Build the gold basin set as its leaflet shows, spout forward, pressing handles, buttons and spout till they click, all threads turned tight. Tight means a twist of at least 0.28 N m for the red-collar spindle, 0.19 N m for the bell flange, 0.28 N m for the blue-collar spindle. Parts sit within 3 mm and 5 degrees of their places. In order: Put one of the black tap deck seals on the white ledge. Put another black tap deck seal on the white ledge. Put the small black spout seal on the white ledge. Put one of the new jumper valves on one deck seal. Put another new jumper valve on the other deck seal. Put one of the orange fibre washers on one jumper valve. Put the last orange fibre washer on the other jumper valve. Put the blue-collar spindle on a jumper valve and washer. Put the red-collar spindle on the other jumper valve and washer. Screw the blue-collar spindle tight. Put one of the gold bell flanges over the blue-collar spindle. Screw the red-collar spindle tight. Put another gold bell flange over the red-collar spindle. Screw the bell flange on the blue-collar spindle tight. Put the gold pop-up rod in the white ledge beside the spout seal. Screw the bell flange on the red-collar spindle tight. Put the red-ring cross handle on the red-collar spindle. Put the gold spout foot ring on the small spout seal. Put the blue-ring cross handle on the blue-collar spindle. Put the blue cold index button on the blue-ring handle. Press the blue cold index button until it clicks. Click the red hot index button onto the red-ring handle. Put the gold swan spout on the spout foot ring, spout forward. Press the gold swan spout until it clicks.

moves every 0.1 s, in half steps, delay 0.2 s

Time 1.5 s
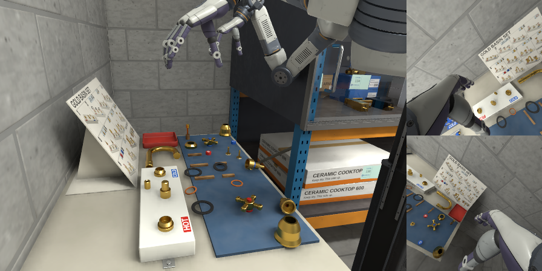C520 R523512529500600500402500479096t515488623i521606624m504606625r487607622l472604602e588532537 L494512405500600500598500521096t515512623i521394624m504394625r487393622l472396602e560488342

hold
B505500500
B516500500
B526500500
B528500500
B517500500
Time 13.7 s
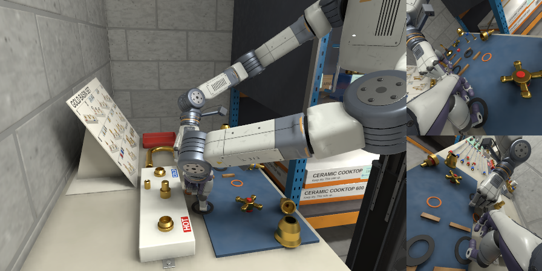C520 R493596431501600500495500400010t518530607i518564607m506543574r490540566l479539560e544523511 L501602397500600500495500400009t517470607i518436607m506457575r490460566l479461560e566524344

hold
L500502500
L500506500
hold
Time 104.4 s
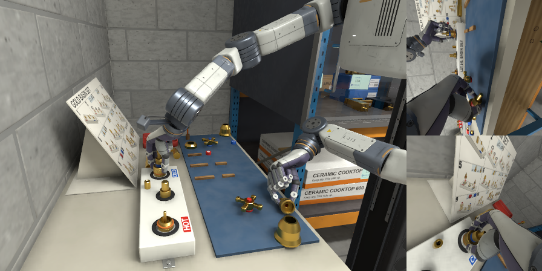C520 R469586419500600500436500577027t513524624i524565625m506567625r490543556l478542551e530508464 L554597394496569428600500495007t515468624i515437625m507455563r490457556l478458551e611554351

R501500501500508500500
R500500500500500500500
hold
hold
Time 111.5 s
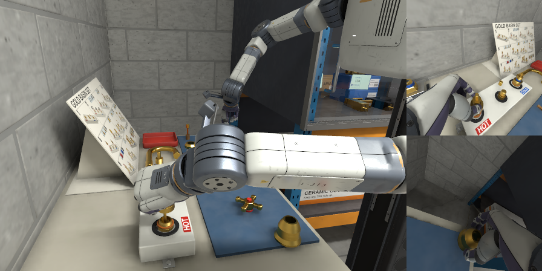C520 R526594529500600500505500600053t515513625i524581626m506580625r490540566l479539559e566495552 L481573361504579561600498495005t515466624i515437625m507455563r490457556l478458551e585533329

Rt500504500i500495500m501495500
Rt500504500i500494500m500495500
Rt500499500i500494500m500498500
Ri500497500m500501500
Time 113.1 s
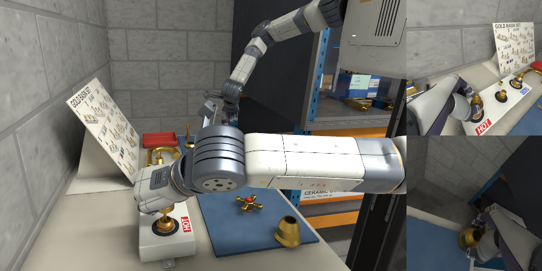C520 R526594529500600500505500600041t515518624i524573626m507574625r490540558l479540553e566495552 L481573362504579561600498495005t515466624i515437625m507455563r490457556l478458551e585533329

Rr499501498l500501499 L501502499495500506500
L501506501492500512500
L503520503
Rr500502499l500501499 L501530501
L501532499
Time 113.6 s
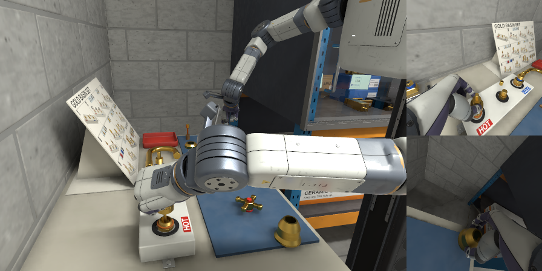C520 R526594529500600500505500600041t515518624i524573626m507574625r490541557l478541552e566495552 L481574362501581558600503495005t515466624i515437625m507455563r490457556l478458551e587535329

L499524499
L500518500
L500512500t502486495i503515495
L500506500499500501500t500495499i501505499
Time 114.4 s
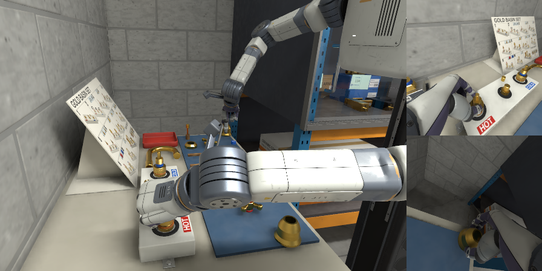C520 R526594529500600500505500600041t515518624i524573626m507574625r490543556l478542551e566495552 L481580362500582558600504495008t516469625i516436625m507455563r490457556l478458551e586536331

Li500491500m500501506r500501503l500501503
L503498500t500508500i500495500m500500506r500502506l501502506
Lm499500506r500501503l500501503
Lm499500505r500500502l501502503
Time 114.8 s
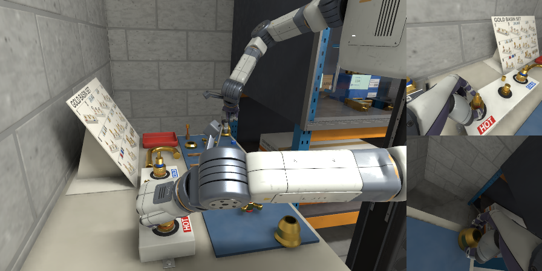C520 R526594529500600500505500600041t515518624i524573626m507574625r490543556l478542551e566495552 L481581362500582558600504495023t515479624i515426625m507456567r490458558l478459553e586536331

Lm500501504r500500502l501501503
Lm500500502
Lr500500502
L500500500m500500501r500500502
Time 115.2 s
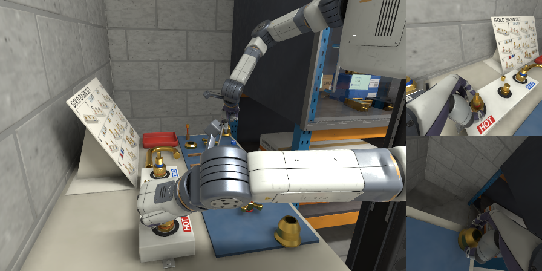C520 R526594529500600500505500600041t515518624i524573626m507574625r490543556l478542551e566495552 L481580362500582558600504495025t515481624i515425625m506456573r490459562l479461557e587536331

Rt503522495i498488497 L500498500l500499501
L500490497
L498482493r500501501
L499476489
L501478490
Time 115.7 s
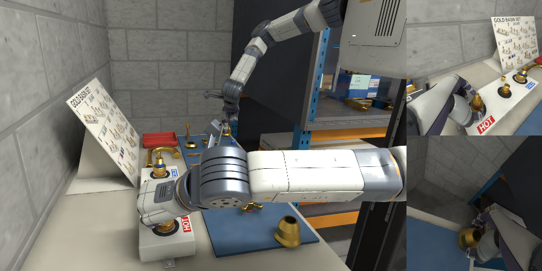C520 R526594529500600500505500600041t516518624i524573625m507573625r490543556l478542551e566495552 L481580362500582558600504495025t515481624i515425625m506457574r490459565l479461559e587536331

L501486493
hold
hold
hold
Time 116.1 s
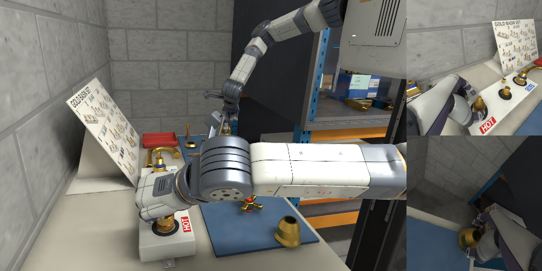C520 R526594529500600500505500600041t516518624i524573625m507573625r490543556l478542551e566495552 L481576360500582558600504495025t515481624i515425625m506457574r490460566l479461560e587535329

Li500499501m500500501
Lt500507501i501491502m499499512
Lt500518501i502482501m498490532
Lt500526499i505476499m498461546
Lt500524497i505479497m500439537
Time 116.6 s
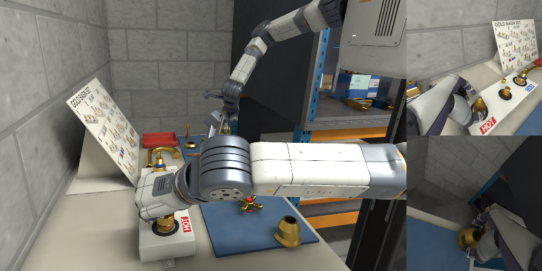C520 R526594529500600500505500600041t516518624i524573625m507573625r490543556l478542551e566495552 L481576360500582558600504495031t515485625i515420627m506457581r490460566l479461560e587535329

Li507487497m502456518
Lm502471503
Li503498500
Rt501523495i498489498 Lt500501500
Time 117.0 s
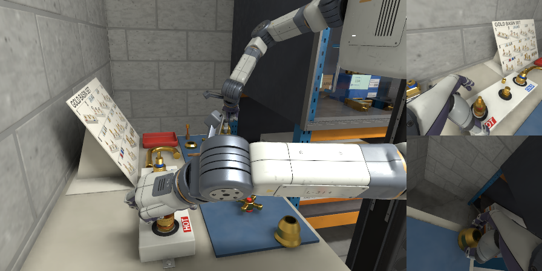C520 R526594529500600500505500600041t516518624i524573625m507573625r490543556l478542551e566495552 L481576360500582558600504495096t515511623i522396624m506402626r490460566l479461560e587535329

hold
hold
L497502503493498499500t500489502i500509501m500509500
L496504504486494498500i500511501m500512500
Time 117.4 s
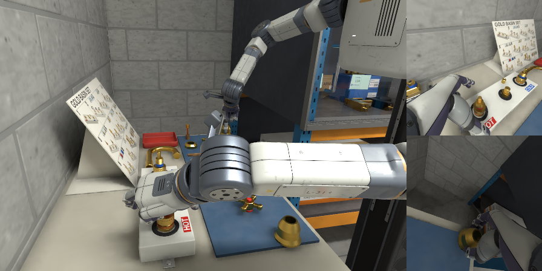C520 R526594529500600500505500600041t516518624i524573625m507573625r490543556l478542551e566495552 L481576360500582558600504495096t515512623i524394624m506394626r490460566l479461560e587535329

L493506507476490497500i500506500
L493508507470486495500t500496500i500503500
L491508510464486495500t500495501i500502501
L491508510463484496500t500501500i500501500
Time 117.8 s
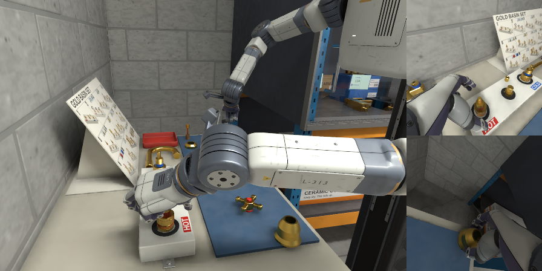C520 R526594529500600500505500600041t516518624i524573625m506573625r490543556l478542551e566495552 L480577360499588548600502499082t515502625i524404625m506405626r490460566l479461560e587534329

L491510510463484496500t500501500i500501500
Rt500522495 L491510510461484495500t500501499
L491508508463484496500
L492506509466486496500e474494525
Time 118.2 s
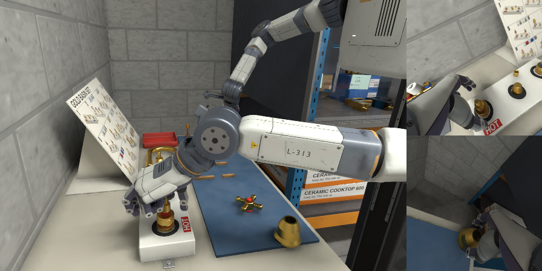C520 R526594529500600500505500600041t516518624i524573625m506573625r490543556l478542551e566495552 L478579361498597525600499510080t515501625i524406626m506406626r490460566l479461560e584534331

L492506506471488496500
L493506505477492498500
L497506503487496499500
hold
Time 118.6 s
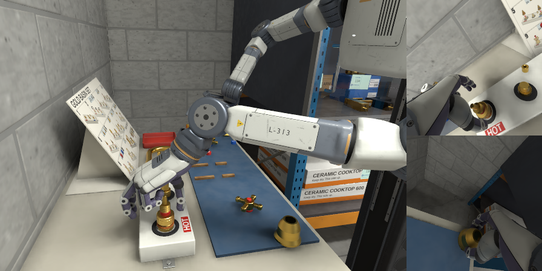C520 R526594529500600500505500600041t515518624i524573625m506573625r490543556l478542551e566495552 L476581362500600504598499519079t515500624i524406626m506406626r490460566l479461560e579533336

hold
hold
hold
L497514500
L493524496
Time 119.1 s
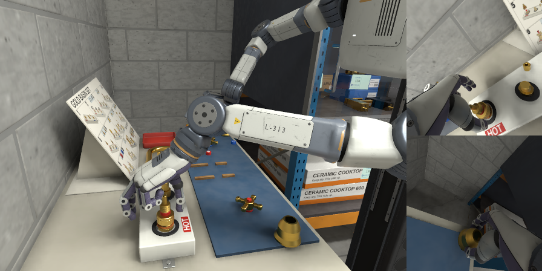C520 R526594529500600500505500600041t515518624i524573625m506573625r490543556l478542551e566495552 L476581362500600500598500520080t515500624i524406626m506406626r490460566l479461560e578533337

L485522481
L476508467
L466500469
L459500482
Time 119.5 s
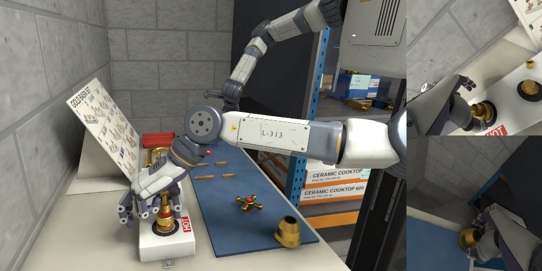C520 R526594529500600500505500600041t515518624i524573625m506573625r490543556l478542551e566495552 L474585360500600500598500520082t515503624i524406626m506406626r490460566l479461560e578533338

L458500502t501495501
L461500519t505494502
L473498533t507494502
L490500542500498500500t510495502
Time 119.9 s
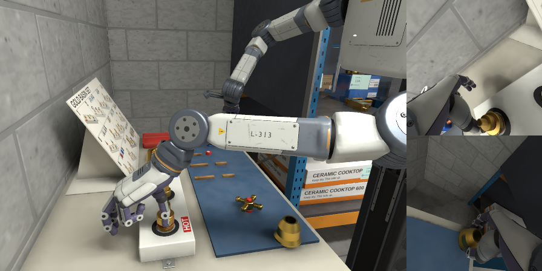C520 R526594529500600500505500600041t515518624i524573625m506573625r490543556l478542551e566495552 L468585356500600500598500520082t509503623i524406626m506406626r490460566l479461560e573530340

L508500542t513499501
L523502537t514505500
L535504521t511510499
Rt503522495m500489496 L540504503t505514499
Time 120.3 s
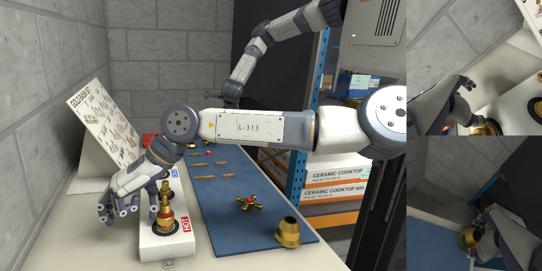C520 R526594529500600500505500600041t515518624i524573625m506573625r490543556l478542551e566495552 L466584363500600500598500520067t517488626i524406626m506406626r490460566l479461560e570529345

L534504483t499513499
L524502470t498511499
L506502463t493507499
L491502462t491502499
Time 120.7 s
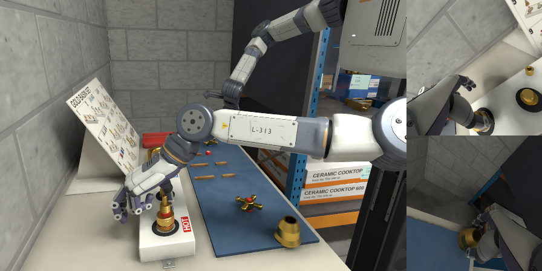C520 R526594530500600500505500600041t516518624i524573625m507573625r490543556l478542551e566495552 L472585363500600500598500521081t526502624i524406626m506406626r490460566l479461560e574532342

L476502473t489497500
L465500482t489491501
L457502497t491488502
L458504516t499487502
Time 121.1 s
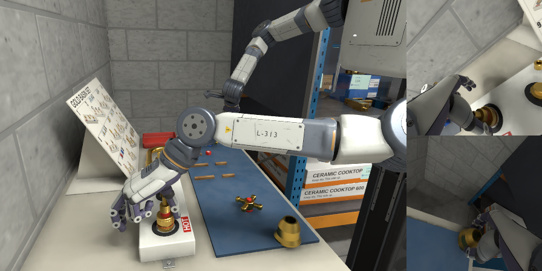C520 R527594530500600500505500600041t516518624i524573625m507573625r490543556l478542551e566495552 L472585358501600499598500521092t517513622i524406626m506406626r490460566l479461560e575532340

L475502534t505489502
Rt500522495 L495498544t509492502
L516498542t510496501e507510504
L530500532t511503501e518516492
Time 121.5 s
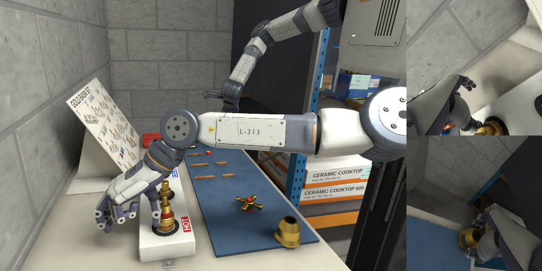C520 R525594529500600500505500600041t516518624i524573625m507573625r490543556l478542551e566495552 L465585359501600500598499520075t504496623i524406626m506406626r490460566l479461560e569528344

L537504512t511511500
L539506495t507517500
L534508477t502520499
L521506465t496519498
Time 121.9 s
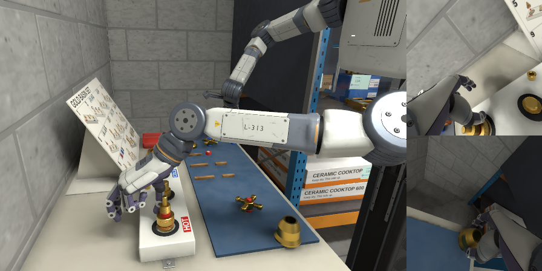C520 R526594530500600500506500600041t514518624i524573625m507573625r490543556l478542551e566495552 L469585365500600500598500520065t522486625i524406626m506406626r490460566l479461560e571530344

L503504460t491513498
L485502463t490506499
L472500475t493499500
Rt503522495 L462500485t492494501
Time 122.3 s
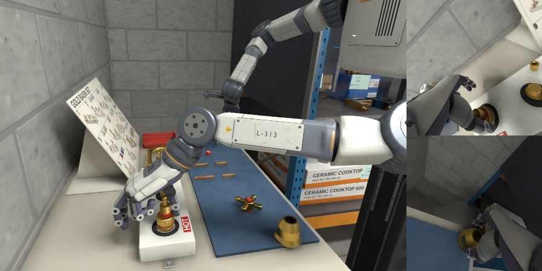C520 R526594529500600500505500600041t514518624i524573625m507573625r490543556l478542551e566495552 L472585360500600500598500521090t525511622i524406626m506406626r490460566l479461560e575532340

L466502496t492490502
Lt498488502
Lt503488502
Lt506490502
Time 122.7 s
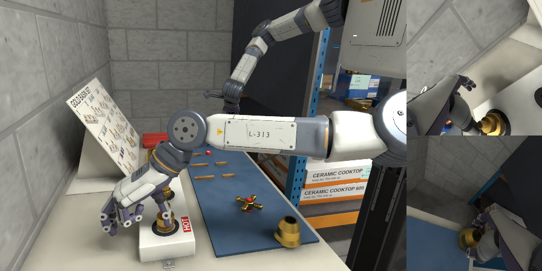C520 R526594529500600500505500600041t515518624i524573625m507573625r490543556l478542551e566495552 L468586356501600500598500520088t508509622i524406626m506406626r490460566l479461560e572529341

Lt507493501
L496498510t508496501
L487500521t509498501
L485500532t510500501
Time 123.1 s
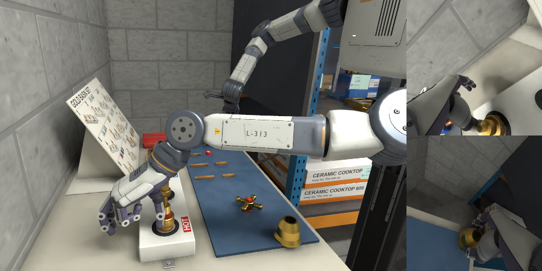C520 R526594529500600500505500600041t515518624i524573625m507573625r490543556l478542551e566495552 L467585356500600500598500520076t509497624i524406626m506406626r490460566l479461560e571529342

L494502540t510503501
L508502539t511506500
L523502531t508509500
L533502517t505511499
